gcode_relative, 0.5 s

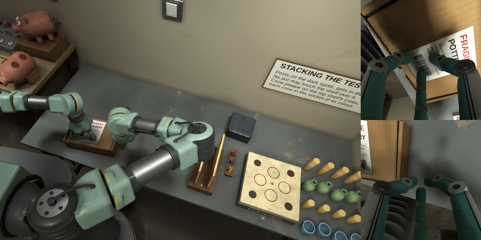R 414 -189 140, 22 13 -97, -37 -90 -21, 13, tips 0 -14 146, 13 7 146, -12 7 146. L 423 -5 90, 1 0 -100, 99 10 1, 31, tips 0 23 148, 20 -11 147, -20 -11 147. Base. Camera -21 -453 1034, 54 5 -84, 18 -98 6

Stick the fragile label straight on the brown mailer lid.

T1 G91 G1 X0.0 Y0.0 Z0.0 A0.0 B0.0 C0.0 S12.4
T2 G91 G1 X0.5 Y68.4 Z58.8 A0.0 B0.0 C0.0 S30.7
T2 M100 (thumb) 0.0 -2.4 -2.2
T2 M100 (index) -0.5 -0.9 -0.4
